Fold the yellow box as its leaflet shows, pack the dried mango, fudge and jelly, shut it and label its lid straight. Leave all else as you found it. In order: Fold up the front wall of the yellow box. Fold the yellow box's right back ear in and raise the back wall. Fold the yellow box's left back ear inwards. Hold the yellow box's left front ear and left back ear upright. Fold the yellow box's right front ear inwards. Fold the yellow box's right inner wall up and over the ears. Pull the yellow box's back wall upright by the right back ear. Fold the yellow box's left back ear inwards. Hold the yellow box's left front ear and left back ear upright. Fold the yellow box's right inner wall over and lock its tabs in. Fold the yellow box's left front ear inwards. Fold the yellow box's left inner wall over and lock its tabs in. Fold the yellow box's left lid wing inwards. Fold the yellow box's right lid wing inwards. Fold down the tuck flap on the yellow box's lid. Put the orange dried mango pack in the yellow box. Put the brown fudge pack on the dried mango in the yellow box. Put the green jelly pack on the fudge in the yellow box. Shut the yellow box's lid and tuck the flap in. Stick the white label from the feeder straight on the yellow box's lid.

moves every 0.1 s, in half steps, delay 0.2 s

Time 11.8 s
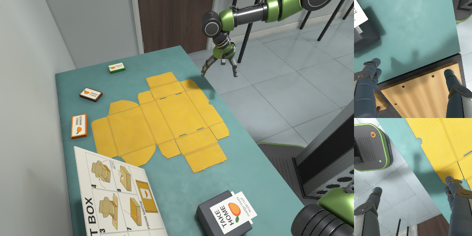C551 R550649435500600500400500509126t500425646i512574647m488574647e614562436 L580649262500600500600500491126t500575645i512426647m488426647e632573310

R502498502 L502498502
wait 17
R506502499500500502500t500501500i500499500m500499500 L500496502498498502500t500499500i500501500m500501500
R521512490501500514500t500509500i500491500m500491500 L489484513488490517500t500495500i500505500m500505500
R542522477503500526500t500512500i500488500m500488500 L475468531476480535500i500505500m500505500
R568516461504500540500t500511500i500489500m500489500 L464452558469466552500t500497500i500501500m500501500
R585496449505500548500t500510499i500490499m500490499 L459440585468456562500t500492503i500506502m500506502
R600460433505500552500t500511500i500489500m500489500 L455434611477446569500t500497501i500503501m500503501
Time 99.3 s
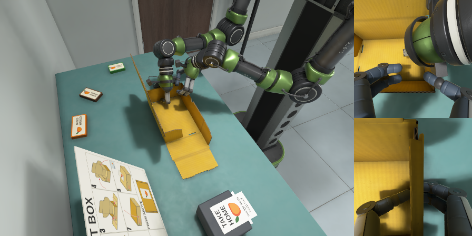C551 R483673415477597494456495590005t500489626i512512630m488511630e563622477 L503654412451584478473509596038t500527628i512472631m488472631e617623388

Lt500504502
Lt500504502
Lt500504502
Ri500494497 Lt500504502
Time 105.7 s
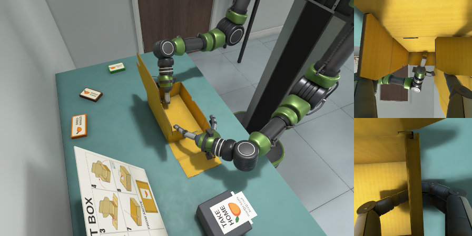C551 R483673415477597494456495590005t500490626i512512630m488512630e563621476 L520657368464534587407491465126t500575646i512426647m488426647e621624382

L494526524503464493500i500501500
hold
L499522506507490490500t500496502
hold
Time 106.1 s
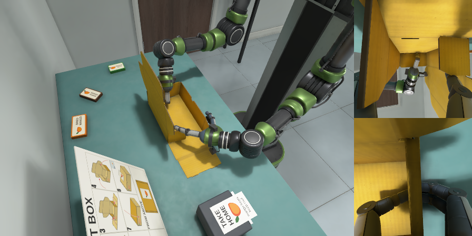C551 R483673415477597494456495590005t500490626i512512630m488512630e563621476 L518658372445534576417486446126t500578644i512426647m488426647e631624389

Lt500494502
hold
Ri500494496 Li500502501m500502501
L501524503t500491504i500505502m500505502
L499524502
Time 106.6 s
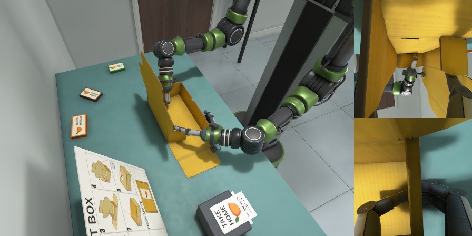C551 R483673415477597494456495590005t500490626i512512630m488512630e563621476 L518658372443534575418486444126t500577644i512427647m488426647e631624390

Li500504501m500504501
hold
hold
Lt500494502
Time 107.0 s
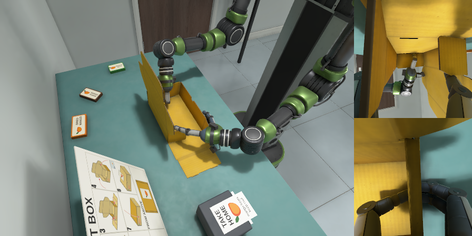C551 R483673415477597494456495590005t500490626i512512630m488512630e563621476 L517658372443534575418485444126t500574646i512432648m488432649e631624390

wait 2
Lt500494502
hold
Li500501500
hold
Lt500494502m500501500
hold
L501524503
L497524501t500493502
L496524498
L496524498i500501500
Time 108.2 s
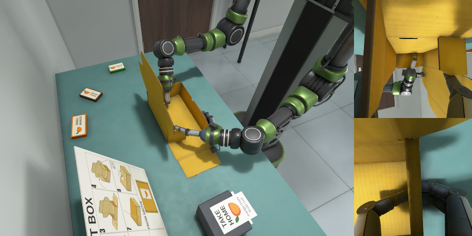C551 R483673415477597494456495590005t500490626i512512630m488512630e563621476 L517658372443534575418485444123t500573646i512433648m488433649e631624390

L496524498m500501500
Lt500495502
Li500501500
hold
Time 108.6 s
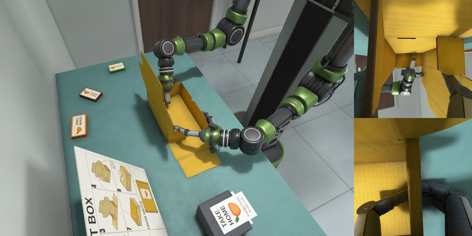C551 R483673415477597494456495590005t500490626i512512630m488512630e563621476 L516658371443534574418485444119t500570646i512434648m488434649e630624389

hold
L498526504
L497526503
L495526502
L496526500
hold
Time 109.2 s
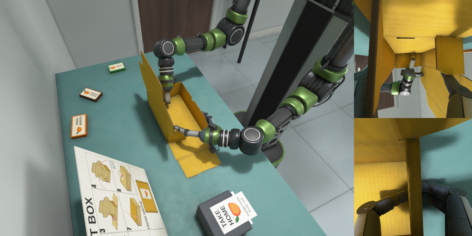C551 R483673415477597494456495590005t500490626i512512630m488512630e563621476 L516658371442534574419485444118t500568647i512434648m488434649e630624389

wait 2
R501502503497504503500t500503499i500494497 L496526505510496487500
R501498503492508508500t500502499i500495497 L494526508510492487500
R499496502487508514500t500502500m500500501 L493526510510488487500m500501500
R497496501483504519500i500495498 L493526512510486487500t500497500i500502500m500502500
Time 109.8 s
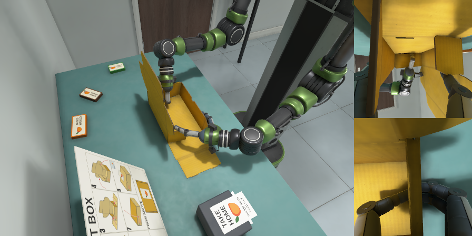C551 R484673415475597493458495591005t500489626i512512630m488512630e564622477 L516657371441534573420485442118t500567647i512433648m488432648e631624389

R497496501481500524500t500502500i500496498 L493526512509484489500t500496501i500503501m500503501
R496496498482498527500t500502499 L493526512509484489500t500495501i500505501m500504501
R494498498484498528500t500502499i500497499m500499499 L494526508509488489500t500495501m500505501
R491500496486500527500m500497498 Lt500496501m500504500
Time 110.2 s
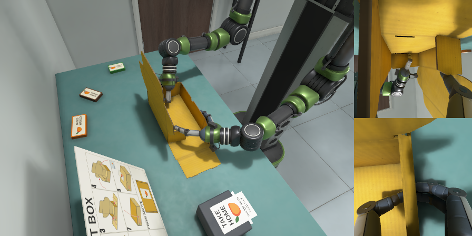C551 R483672415465593486460499592006t500488628i512511630m488512631e571623481 L515657372436534569424485436117t500566647i512433648m488433648e634623391

R487504494486500527500m500498499
R487508494489500526500m500499500
R489512495494502524500i500496498
R493514497500504520500
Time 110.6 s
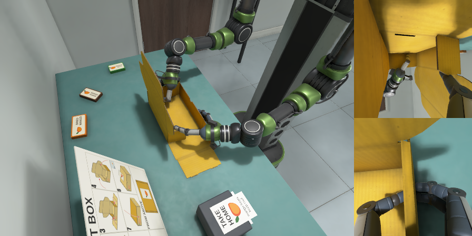C551 R482671414453586479460500592006t500488628i512511630m488512631e575624484 L514657372433534566427485434115t500566647i512434648m488434648e635623392

R500518500503504514500t500502500i500497499m500498498 Li500503500
R507518503503504512500
R510520502 Lt500497500
hold
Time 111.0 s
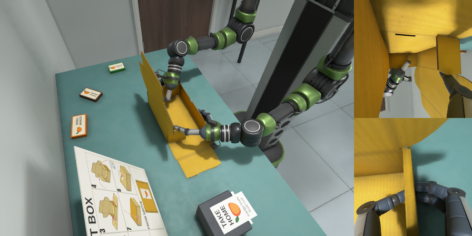C551 R481670414448583480461498592006t500487628i512510630m488511630e577624484 L514657372433534566427485434115t500566647i512434647m488435648e635623392

Rm500499500 Li500504501
hold
R506520501 Lt500496501i500505501m500504500
hold
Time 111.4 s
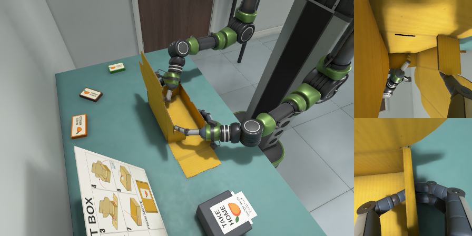C551 R481670414447583480461497592006t500487629i512510630m488511630e577624485 L514658372433534566427485434115t500566646i512434647m488434648e635623392

hold
L499526502t500497501i500504501m500503501
R508520501t500505497i500496498m500497499 Lt500499501i500503501m500501501
R508520501497500507500t500509494i500493496m500494497 Li500502500m500501500
R510520502t500510494 Lt500500501m500501500
R510522502495498507500t500510494i500492496m500493497 Lt500496501i500504501m500502501
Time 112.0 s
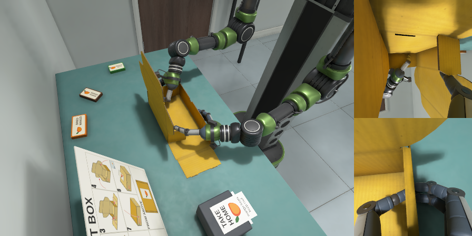C551 R481670414447583480461497592005t500488629i512510630m488510630e577624485 L514658372433534566427485433116t500567646i512434647m488434647e635623392

R512522503 Lt500494501i500505501m500504501
hold
Rm500493496 Lt500494501
Lt500496501i500504501m500503500
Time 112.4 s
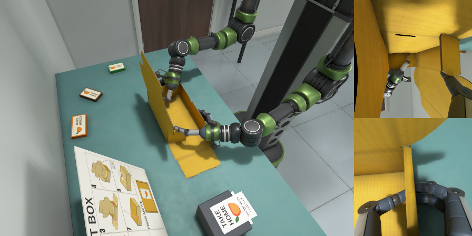C551 R481670414447583479461498592004t500489628i512510630m488510630e578624485 L514658372433534566427486433116t500567645i512434646m488435647e635623392

Lt500497501i500503501m500502500
Lt500498501m500501500
Lt500498501i500502500
Lt500498501
Lt500498501m500501501
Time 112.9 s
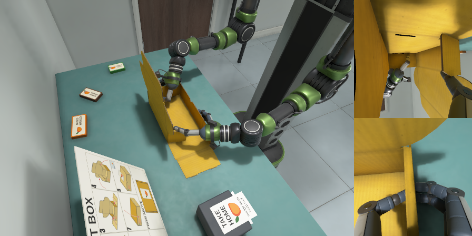C551 R481670414447583479461498592004t500489629i512510630m488510630e578624485 L514658372433534566427486433117t500568645i512434646m488434647e635623392

Lt500498501i500502501
R508522501 Lt500498501i500501501
R504522500t500507496i500493497m500495498 Lt500498501m500501500
R499522497498500510500t500506497i500494498m500496498
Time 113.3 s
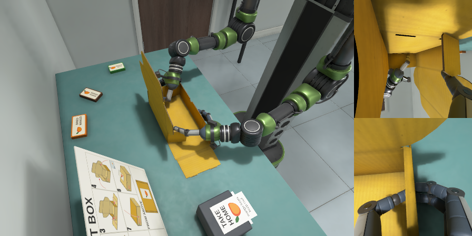C551 R481670414447582479461498592004t500489629i512510630m488510630e578624485 L514658372433534566427486433118t500569645i512433646m488434647e635623392

R497524497499502513500t500505497i500495498 Lt500497501i500502501
R495528496502502512500m500497499 Lt500496501i500503500m500502500
R497534497505504509500t500504498i500496498
R499538497508506506500 Li500502500
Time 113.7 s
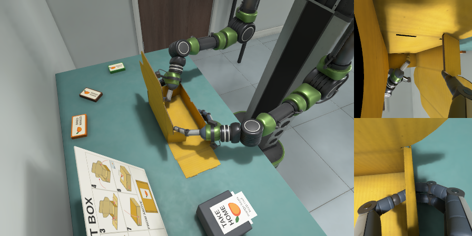C551 R481670414446582481462497592005t500488629i512510631m488510630e578624485 L514658372433534566427486433118t500569645i512435647m488435647e635623392

R501540498511506500500m500498499
R501542498512506497500
R503544499512506497500t500504498
R502542501512506497500 Lm500499500
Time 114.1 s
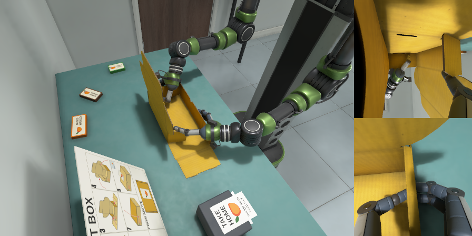C551 R482671414449585486463494593005t500489628i512510630m488511630e576624484 L514658373433534566427486433117t500569644i512435646m488435647e635623392

Lt500497501
hold
Lm500501500
hold
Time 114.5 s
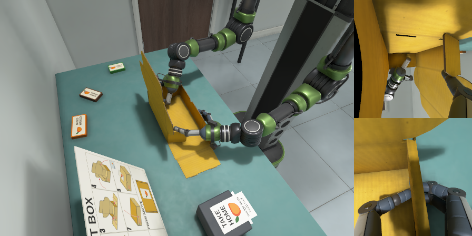C551 R482672414450586492466489593005t500490627i512512630m488512630e575624482 L514658372433534566427486433118t500569644i512434646m488434647e635623392

hold
R505506504489492495500t500501500i500497500m500498500 Li500501500
R509484508481486489500t500500501i500499500m500499500
R510472511472480484500t500498500i500501500m500501500
R510464511467478481500t500497499i500502499m500503499
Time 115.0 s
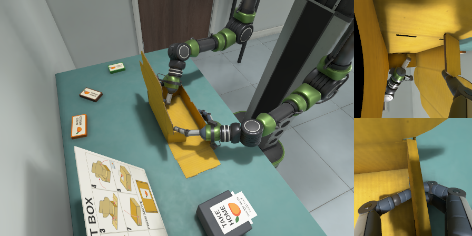C551 R482672414452587489464492593006t500489628i512512632m488512631e575624483 L515660373434535566427488433116t500567645i512434646m488435646e635623392

R509458508465478480500t500496499i500502498m500503498
R509456508463478480500t500492500i500506498m500507499
R505454509459476478500t500482501i500516499m500515500 Lt500501500i500499500m500499500
R502454512455474474500t500478500i500519499m500516501
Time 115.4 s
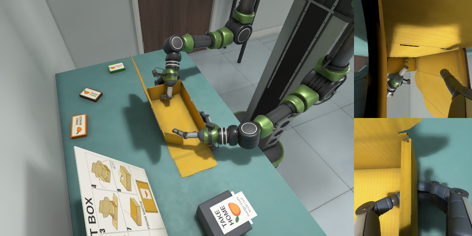C551 R484666415465588468454514588016t500484628i512517631m488517630e574624484 L514661373435534568426491433115t500566645i512435646m488434646e635623391

R501464509465480480500t500480499i500519498m500511500
Rt500490500i500507500
Rt500501501i500500501 Lm500501500
R504498502498498499500t500503501i500496501m500501500
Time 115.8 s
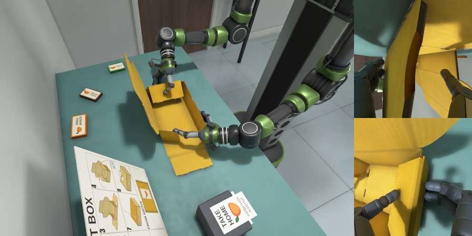C551 R484660416479583448447535577052t500464629i512535630m488531631e569623483 L514661373435534568426492433117t500567645i512434646m488433646e635623391

hold
Rt500503500i500498500
R502500501
Rt500502500
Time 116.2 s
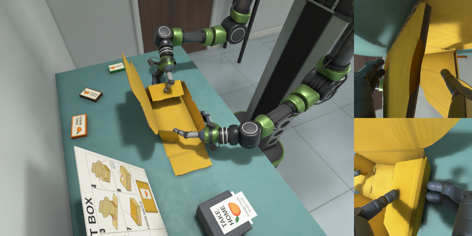C551 R485659416480582446447537576050t500465630i512533631m488532631e569623483 L514661373435534568426492433117t500568645i512434646m488434646e635623391

R500490504492496494500 L499498502
R500474511476486485500t500502499 L497498501497500503500
R495454522463482480500 L495498502
R491438535457480479500t500500499
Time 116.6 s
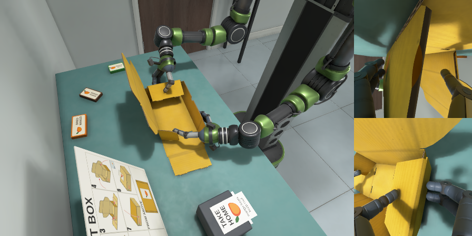C551 R485658416482581444446540575048t500467630i512532631m488532631e568623483 L514661373435534568426492433117t500567645i512434646m488434646e635623391

R488430543463488484500t500499500
R486424542478496490500 L502498501
R492424529494504498500
R499428508510508502500
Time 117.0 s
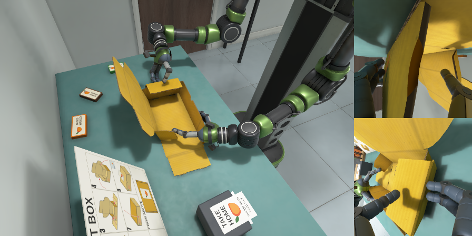C551 R483647422496567426446561558048t500467629i512532631m488532631e561622484 L513661373434535567426490433117t500567645i512434646m488434646e634623391

R504444495516508503500t500505500i500495500m500495500
R506466492
Ri500495500m500495500
Rt500505500i500495500m500495500
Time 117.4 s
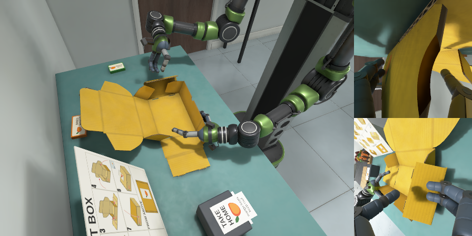C551 R483638423493571430448557563044t500469629i512531631m488530631e562622484 L513660373434535567426490433117t500567645i512434646m488434646e635623391

Rt500505500i500495500m500495500
Rt500505499i500497499m500497499
Rt500502500i500498500m500498500
Rt500505498i500496499m500496499
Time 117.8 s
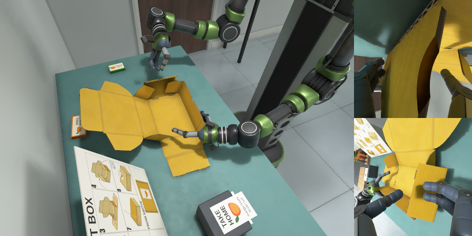C551 R483637423493572431448556564032t500475629i512525631m488524631e562622484 L513660373434535567426490433117t500567645i512434646m488434646e635623391

Rt500500501i500499501m500499501
Rt500499501
Ri500501500
Rm500501500
hold
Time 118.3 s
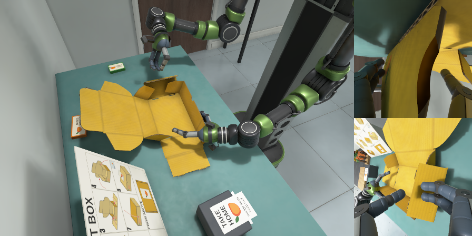C551 R483637423493572431448556564030t500476630i512523630m488523631e562622484 L513660373434535567426490433117t500567645i512434646m488434646e635623391

hold
hold
hold
R504498502
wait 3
Rt500496500i500504500m500504500 L508496486t500503500i500496500m500497500
Rt500491500i500509500m500509500 L515492471t500504500m500496500
L524482465
